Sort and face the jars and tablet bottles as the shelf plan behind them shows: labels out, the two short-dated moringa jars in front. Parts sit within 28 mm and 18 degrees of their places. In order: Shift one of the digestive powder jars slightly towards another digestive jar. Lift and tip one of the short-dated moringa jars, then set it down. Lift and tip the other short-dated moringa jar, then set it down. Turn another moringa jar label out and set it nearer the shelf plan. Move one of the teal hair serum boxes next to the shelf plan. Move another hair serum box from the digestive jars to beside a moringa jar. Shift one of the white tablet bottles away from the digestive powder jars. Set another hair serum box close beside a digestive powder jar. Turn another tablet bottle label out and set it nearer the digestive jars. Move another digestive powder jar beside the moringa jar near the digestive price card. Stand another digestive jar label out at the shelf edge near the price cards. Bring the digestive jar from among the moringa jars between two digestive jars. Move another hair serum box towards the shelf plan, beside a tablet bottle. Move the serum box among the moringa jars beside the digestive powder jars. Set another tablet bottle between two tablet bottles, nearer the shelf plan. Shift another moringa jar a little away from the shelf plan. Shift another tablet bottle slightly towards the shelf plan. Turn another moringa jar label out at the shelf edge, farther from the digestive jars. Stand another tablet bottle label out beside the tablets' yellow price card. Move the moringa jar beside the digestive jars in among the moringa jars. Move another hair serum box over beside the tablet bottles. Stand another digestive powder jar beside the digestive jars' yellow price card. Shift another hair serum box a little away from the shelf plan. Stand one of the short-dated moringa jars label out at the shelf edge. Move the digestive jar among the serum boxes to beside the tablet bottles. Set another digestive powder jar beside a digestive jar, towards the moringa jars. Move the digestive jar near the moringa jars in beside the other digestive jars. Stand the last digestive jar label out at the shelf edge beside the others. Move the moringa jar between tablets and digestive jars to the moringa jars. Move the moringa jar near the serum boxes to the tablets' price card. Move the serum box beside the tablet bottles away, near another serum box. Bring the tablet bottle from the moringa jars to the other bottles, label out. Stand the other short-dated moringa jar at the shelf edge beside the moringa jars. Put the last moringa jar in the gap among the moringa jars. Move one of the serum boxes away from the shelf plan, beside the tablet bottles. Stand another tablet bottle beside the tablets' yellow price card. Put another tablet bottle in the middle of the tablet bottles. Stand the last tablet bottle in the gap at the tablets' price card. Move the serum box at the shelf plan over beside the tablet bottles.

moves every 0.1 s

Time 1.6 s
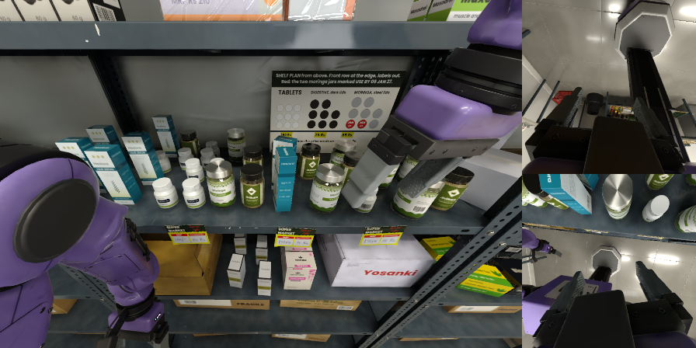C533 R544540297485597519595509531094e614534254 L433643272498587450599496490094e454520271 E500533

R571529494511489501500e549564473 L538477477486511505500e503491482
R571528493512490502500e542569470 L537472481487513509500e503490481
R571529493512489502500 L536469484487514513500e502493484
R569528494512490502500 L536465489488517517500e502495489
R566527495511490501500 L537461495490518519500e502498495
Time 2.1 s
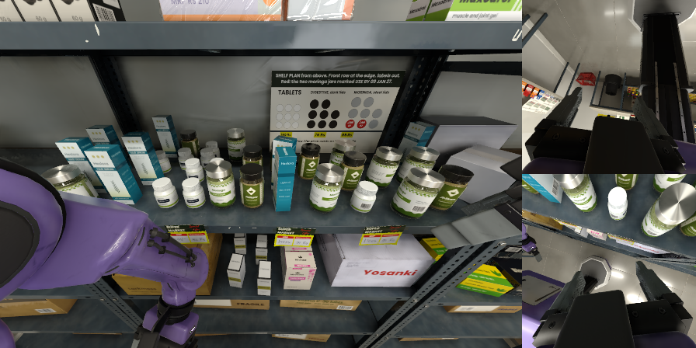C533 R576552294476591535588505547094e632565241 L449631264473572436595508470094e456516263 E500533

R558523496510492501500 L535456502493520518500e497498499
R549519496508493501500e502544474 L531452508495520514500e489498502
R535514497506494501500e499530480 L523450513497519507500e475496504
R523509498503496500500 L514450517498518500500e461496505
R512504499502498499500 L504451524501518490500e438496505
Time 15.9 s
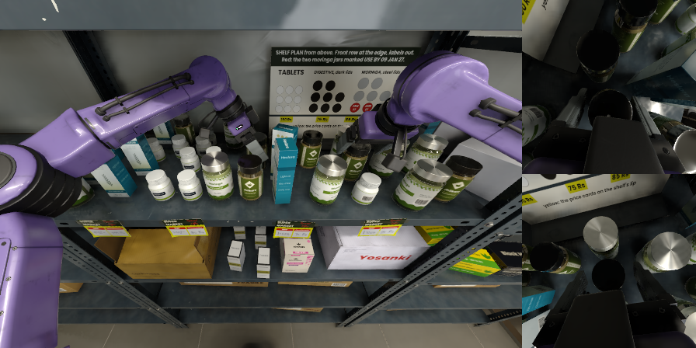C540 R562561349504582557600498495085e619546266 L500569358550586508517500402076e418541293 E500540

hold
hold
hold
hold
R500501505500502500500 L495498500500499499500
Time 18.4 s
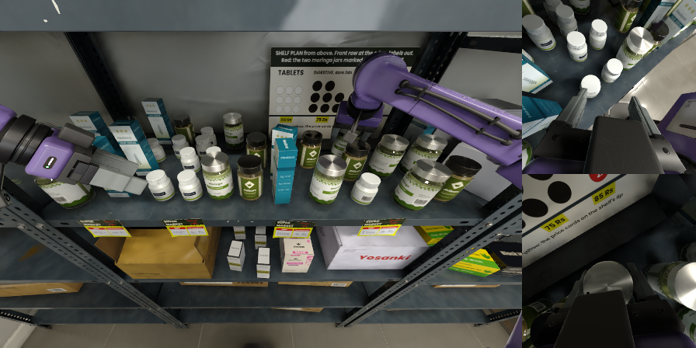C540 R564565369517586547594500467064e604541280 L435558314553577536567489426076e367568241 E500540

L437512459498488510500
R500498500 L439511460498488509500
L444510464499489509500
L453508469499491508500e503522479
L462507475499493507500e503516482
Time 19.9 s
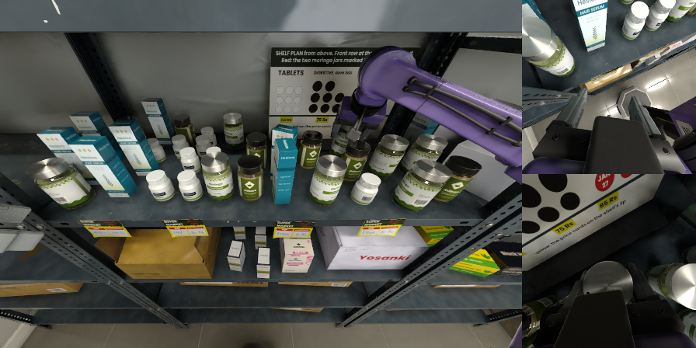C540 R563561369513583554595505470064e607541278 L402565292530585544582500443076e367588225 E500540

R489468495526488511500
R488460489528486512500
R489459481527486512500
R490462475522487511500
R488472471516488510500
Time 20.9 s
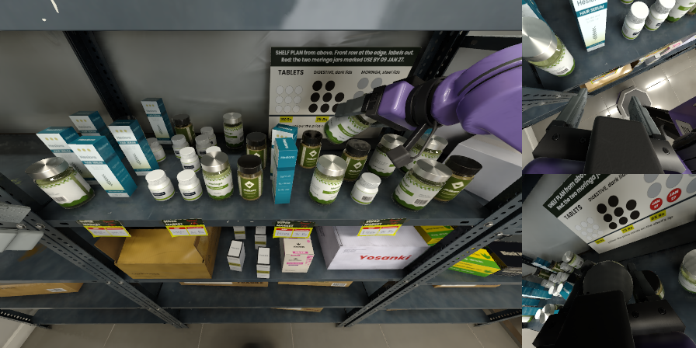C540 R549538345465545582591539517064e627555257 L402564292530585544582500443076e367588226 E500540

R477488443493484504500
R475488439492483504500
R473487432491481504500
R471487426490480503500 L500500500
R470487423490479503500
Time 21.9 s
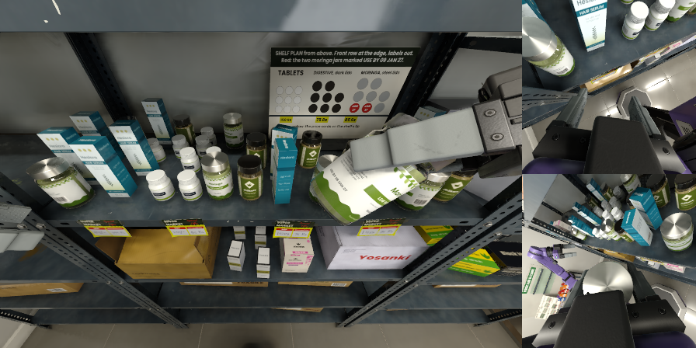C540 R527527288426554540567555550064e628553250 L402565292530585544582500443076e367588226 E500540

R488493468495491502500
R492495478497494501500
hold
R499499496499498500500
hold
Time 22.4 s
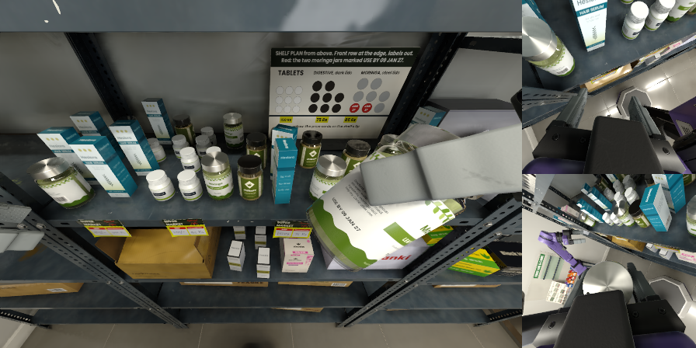C540 R523525277421554529560559554064e628551250 L402565292530585544582500443076e367588226 E500540

R500500500
hold
R500500500
R502501505501502500500
R505502512501504500500
R510504524502507499500 L500500501
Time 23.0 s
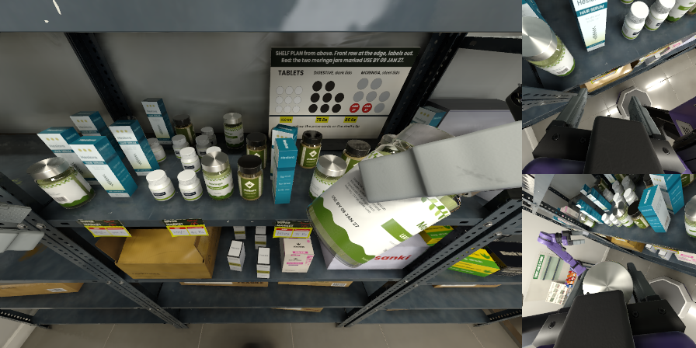C540 R523526278421554530561559553064e628552249 L402565292530585544582500443076e367588226 E500540

R514506537504511498500
R519508552506515498500
R524511564507519498500
R528512571507522497500
R529513575507523497500e500506509 L501500500
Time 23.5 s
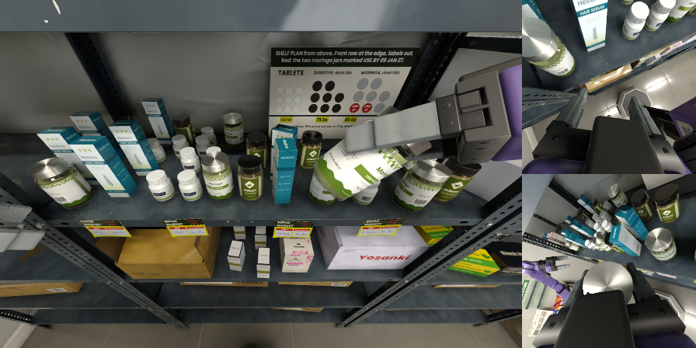C540 R532530302433553551574553542064e629554250 L402565292530585544582500443076e367588226 E500540

R530512576508523497500 L505499504
R529512575508523497500 L510499509
R528511569508522497500 L521498518500499501500
R526512562507520497500 L532497527500498501500
R524512558506518497500 L544496537501498500500
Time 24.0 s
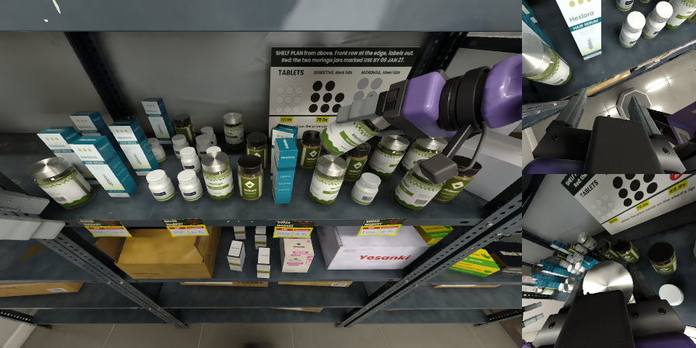C540 R544535334457549576587546520064e628554255 L408564298529585544583501444076e366583230 E500540

R524513556505517497500 L553495545501498500500
R525513554504517497500e492498519 L555495548502498500500
R525511551502516496500 L553495548502498500500
R523511544498514495500 L547495547503498499500
R520512536494513494500 L542496547
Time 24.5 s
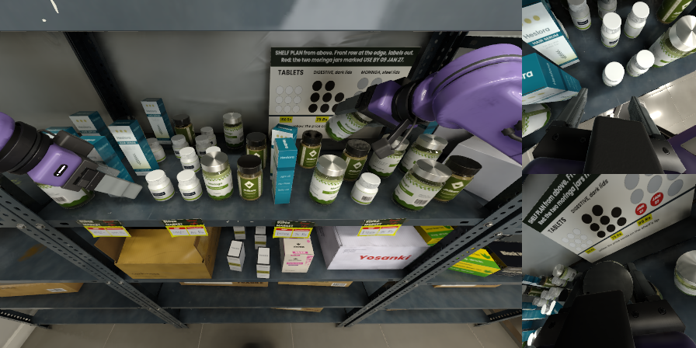C540 R555541357480548585592540499064e624552262 L431562318527585546585502447076e367563244 E500540

R517522531487513492500 L536497546503499498500
R515531529481515490500 L532498544503499498511
R515539523476516489500 L528498544
R516540515473516489500e469481528 L526499544e520480532
R515537506474515490500e471485525 L527499546e523482535
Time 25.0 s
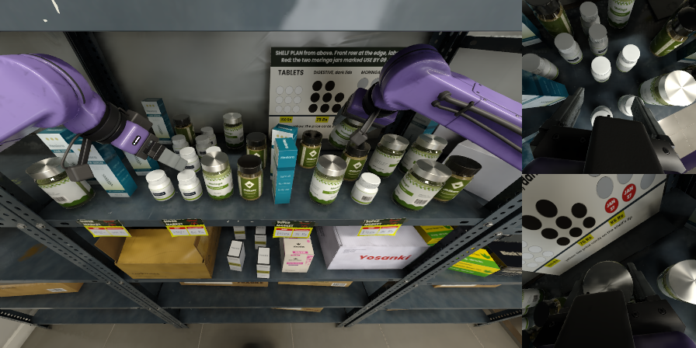C540 R562555369507572569593521469064e613544274 L445561339527583548585502448087e376549258 E500540

R514532500476513491500 L530499548
R510524496482510493500 L532499549
R508518495486508495500 L531499548501499500500
R504514496 L530500546
R502513498 L528500545e537493534
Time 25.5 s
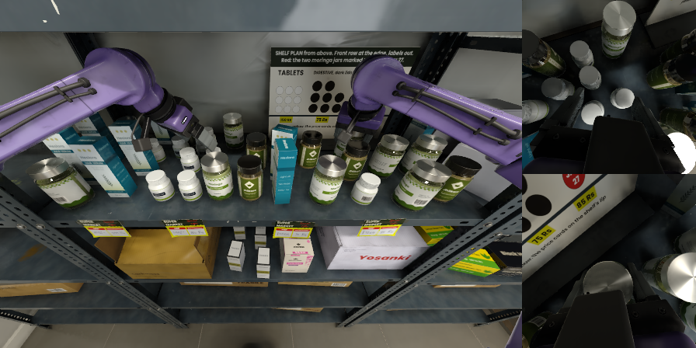C540 R567566369524586544588501452064e604540280 L458561360527583548586502449087e390542275 E500540

R500508499 L527500542500499500500e537496532
R500504500500500500517 L524500538e536498529
L518500529500499501500
L512501520
L505500510500500500500
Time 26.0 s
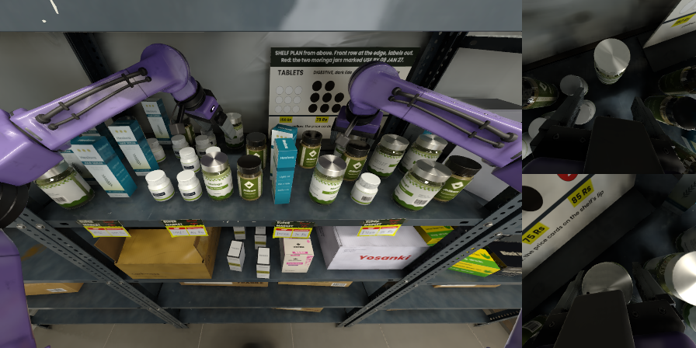C540 R567569369524587544588500452081e604541280 L468561376525584548586503449087e404540286 E500540

hold
hold
hold
hold
hold
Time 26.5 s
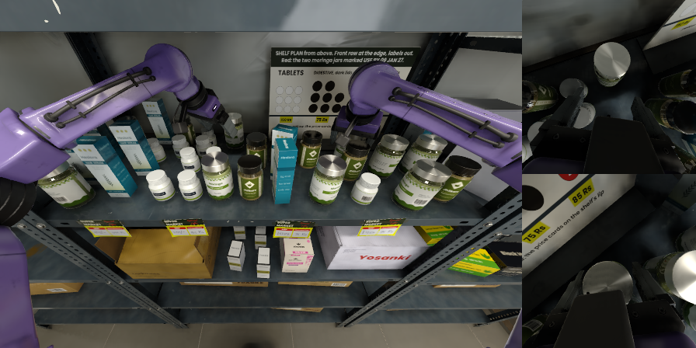C540 R567569369524587544588500452081e604541280 L469561377526584548586502449087e406540287 E500540

R498497497500497500500 L504500505
R495493492500495500500 L507500510
R492487483502489499500 L513504521499499501500
R492484474503485499500e519504483 L517508531498499501500
R492483462505480498500e528509475 L518514535497499501500
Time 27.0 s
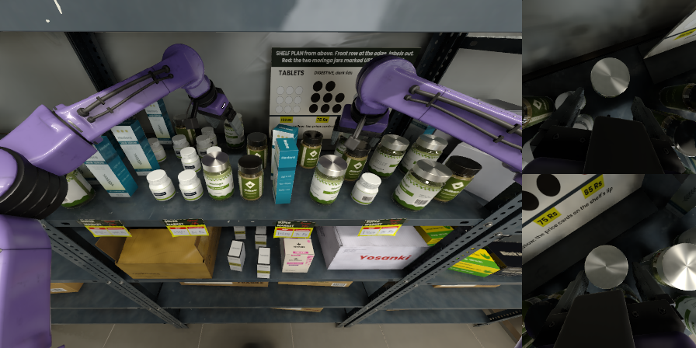C540 R564564362518585549594500465081e608541277 L473563385525585546586502450087e414541291 E500540

R494485455506478497500e532513470 L516517534497499500500
R495487451507478496500e531515467 L512516526497498500500
R496488452506480496500e528516468 L507511517
R501487456505482497500e525517469 L502506508
R509486460504484497500e522518471 L500501503501500500473
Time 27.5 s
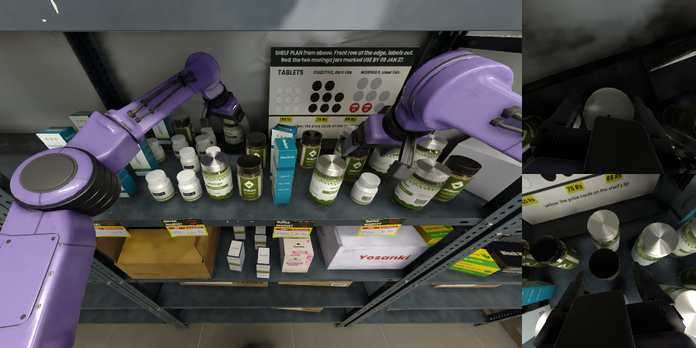C540 R563558342505579561600497496081e621547263 L477568394524587543587500451087e428545298 E500540

R517482462502485497500e520519471
R524479462501485496500
R528482461499485497500
R530489460497485497500
R532495458496485498500 L500500500500500500493
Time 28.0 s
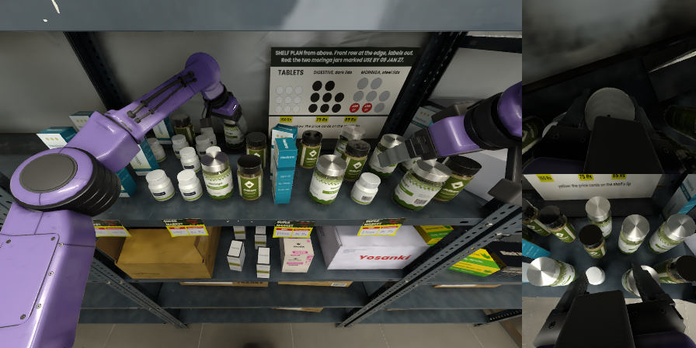C540 R574551324494578562598493519081e630557250 L477568394524587544587501451065e428545298 E500540

R533500457495484499500 L500499500
R532507458495484500500 L500495500
R530514460495484500500 L500490500
R529521460494484501500 L500486500
R529526460494483502500 L501486499
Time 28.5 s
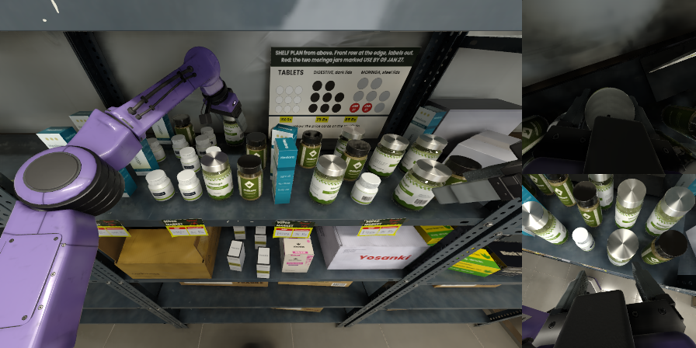C540 R588556306479582553590495543081e634574237 L477565394524587544587500451065e430545298 E500540

R527526464494484502500 L500490499
R523523470495487502500
R516516478495491501500
R510510486497494500500
R505505493498496500500
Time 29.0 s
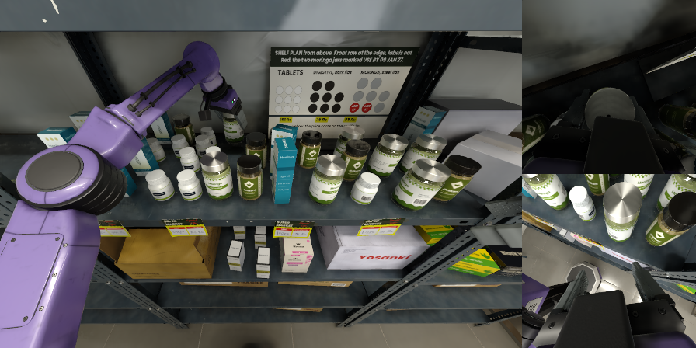C540 R596564295469584544582500558081e633587228 L477563394524587544587501451065e432544298 E500540

hold
hold
hold
hold
L500498497501502501500
L500496493504505502500
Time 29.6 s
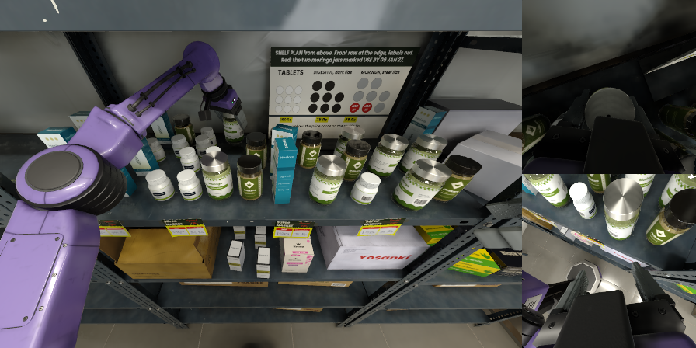C540 R597564294469585543581500559081e633588228 L477563394524587544587501450065e431544298 E500540

L500494485508510505500
L501492477512515508500e458493487
L501489468516522512500
L502486462520526514500
L502484458522529515500
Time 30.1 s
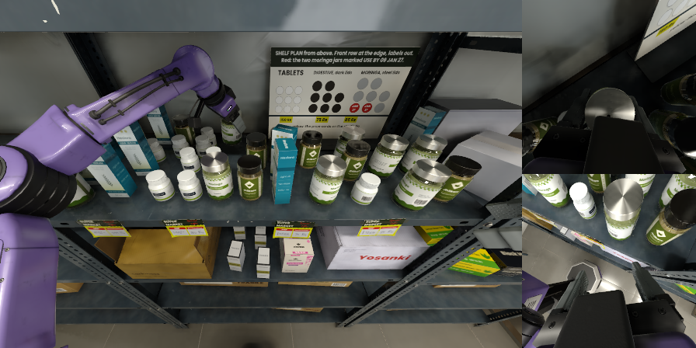C540 R597565294469585543581500559081e633588228 L478560384525580555570524433065e414541291 E500540

L503482456523530516500e455502476
L503481455523529516500e460506478
L504482456522528516500
L504483458521527516500
L504484459520526515500
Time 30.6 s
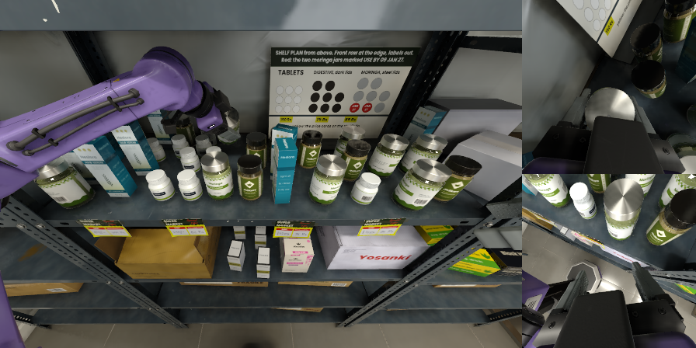C540 R597564294469585543581500559081e633587228 L479552366533566567531559426065e395542281 E500540

L504483459520526515500
L504483457519525515500
L504484458518524515500e480511485
L504486459517523514500
L503489459516522514500
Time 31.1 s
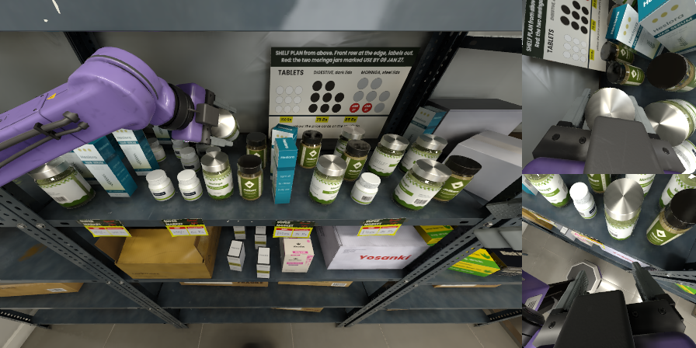C540 R597564295469585543581500559081e633588228 L481545346547554570484583447065e385546273 E500540

L502489456516523515500
L502489450517526518500
L502489444519528520500
L503490441520530521500e487510485
L502490440520530521500
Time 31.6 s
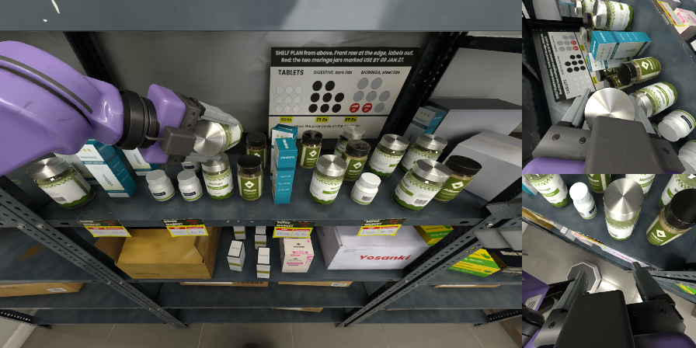C540 R597564295469585543581500559081e633588228 L482540323560550563446583485065e378550264 E500540

L502490442519530521500
L502490444518529520500
L502489451516527518500
L501488459514525516500
L501486469511525516500
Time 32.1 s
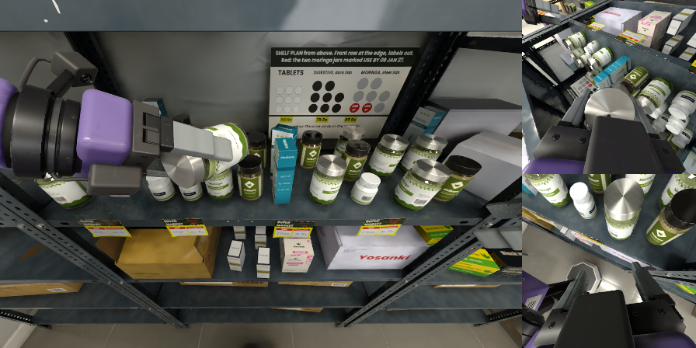C540 R597564295469585543581500559081e633588228 L483535299569554549428561534065e376551260 E500540

L501484475510525516500e510491513
L501480479509529518500
L500477481509532520500
L500475483509533520500
L499476485508532519500
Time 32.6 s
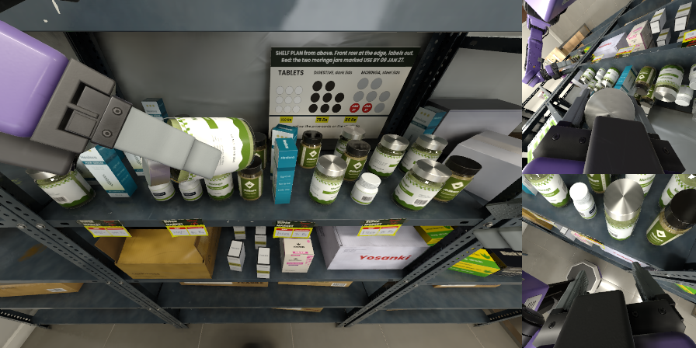C540 R597565294469585543581500559081e633588228 L483528290569566530436536568065e382545267 E500540

L499479487507528516500
L498483490506522514500
L498488493504516510500
L499492495503510506500
L499496497501506503500
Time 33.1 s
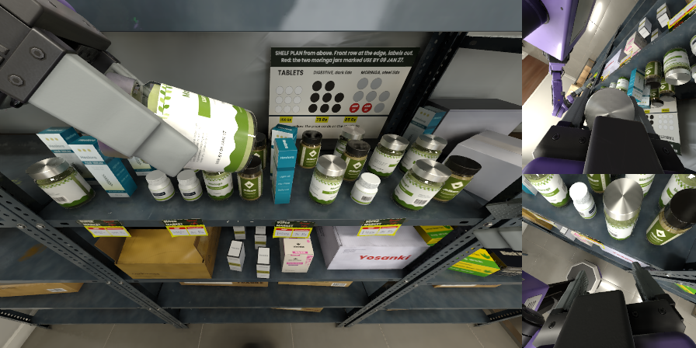C540 R597565294469585543581500559081e633588228 L482520285560579512461516591065e391537272 E500540

L500498499501502501500
hold
hold
hold
L500501501499497498500
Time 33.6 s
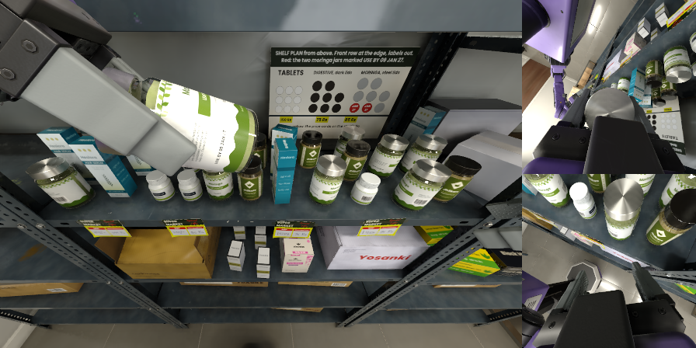C540 R597565294469585543581500559081e633588228 L482520285559580512462515592065e392536272 E500540

L501503503498494496500
L501506506497488492500
L501510509495481488500
L501514512493474483500e477521489
L501517515491469480500e475523485
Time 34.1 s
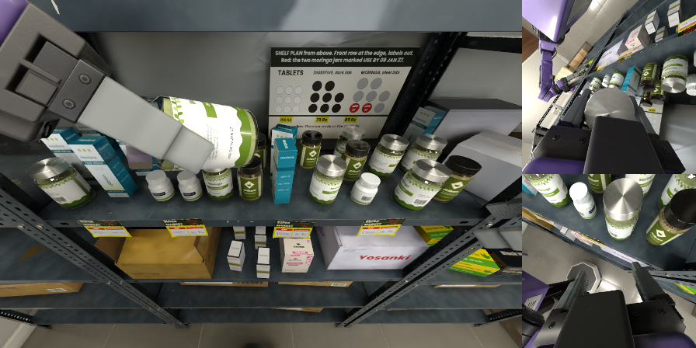C540 R597565294469585543581500559081e633588228 L483524288567570523443529577065e386541269 E500540

L500518517491467479500e476522482
L500518517491468480500
L500516518491470481500
L500514519491473482500
L499512522491476483500
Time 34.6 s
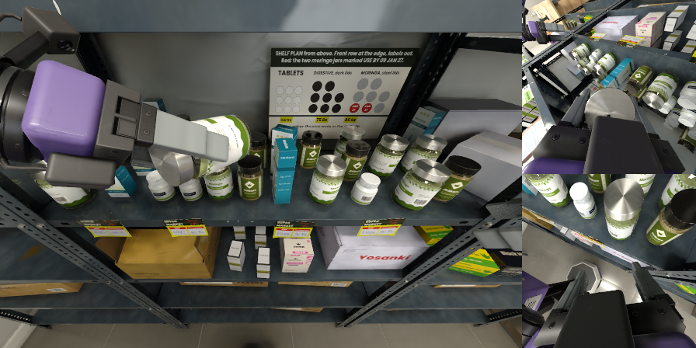C540 R597565295469585543581500559081e633588228 L483532297570554547428558539065e377549261 E500540

L498511525490477484500
L498511533488475483500
L497510540486473482500
L497510546484471480500
L497509549483470479500e508495512
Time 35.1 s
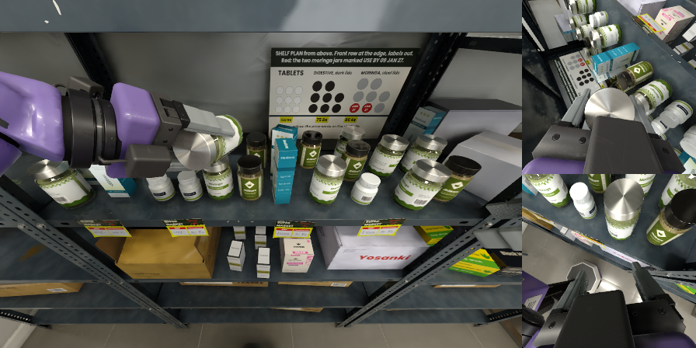C540 R597565294469585543581500559081e633588228 L482536311562547562438579502065e376550260 E500540

L497509551483470478500
L497509551483470478500
L496510551483470478500
L496511550483470478500
L496511547484471479500
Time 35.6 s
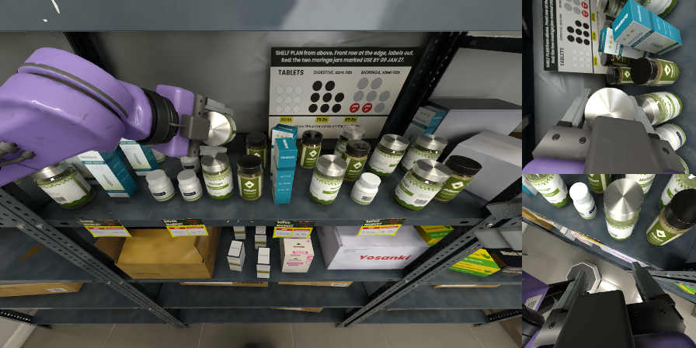C540 R597564294469585543581500559081e633588228 L481541336544548576483587455065e382545267 E500540

L496511544485472480500e520488519
L496511543485472480500e521489519
L496512543485472480500e524489520
L496512542485472481500e525488518
L496512539485474482500
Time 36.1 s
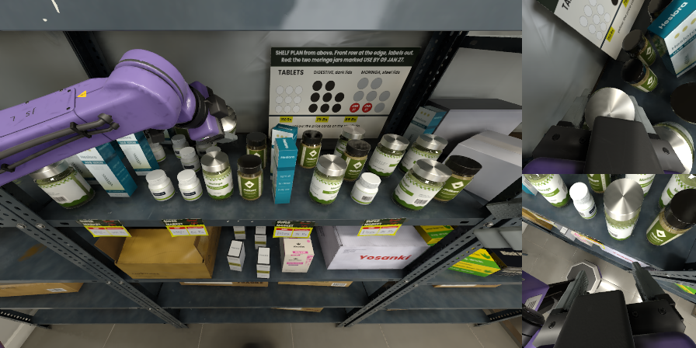C540 R597564294469585543581500559081e633587228 L479546355526556579532572438065e391540275 E500540

L497511533487477484500
L497511528488479486500
L497511525488480487500
L496513524487479486500
L496516524486477485500e523497515
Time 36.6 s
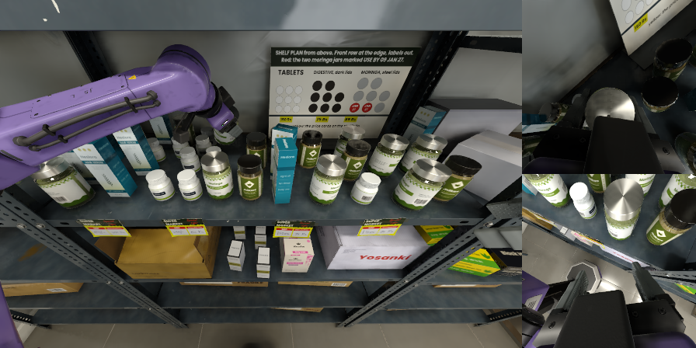C540 R597564294469585543581500559081e633587228 L477552368515567573567548443065e401536281 E500540

R500500501 L497519524484475484500
R499501505499502500500 L497522525482473482500
R497501511498504499500 L497523525481472482500
R494502522496508498500 L498522523483474483500
R492503534494512497500 L498519519485477485500
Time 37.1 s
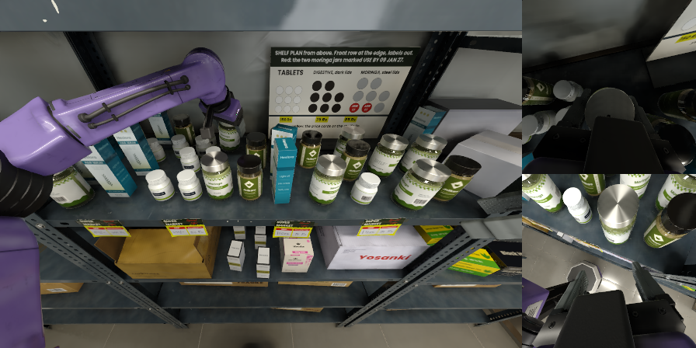C540 R596565300473587542585501553081e633585230 L476562379508582557594513469065e414536288 E500540

R489504548492517496500 L498515515489482488500
R486504556491520496500 L498513511491486491500
R484504556492519496500 L499511507495492495500e506508507
R484503551494516497500 L499512503
R487503545495513498500 L500508500
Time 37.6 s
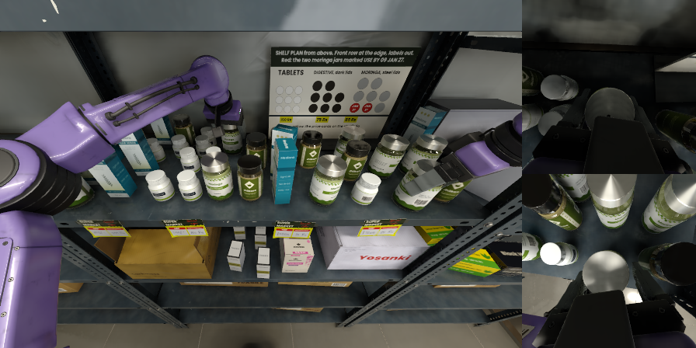C540 R590567323488593535596501529081e633567244 L476568383508587549599500484065e420539292 E500540

R491503540496511499500 L500504499500500500516
R496503530498508499500
R498503521499506499500
hold
R500500504
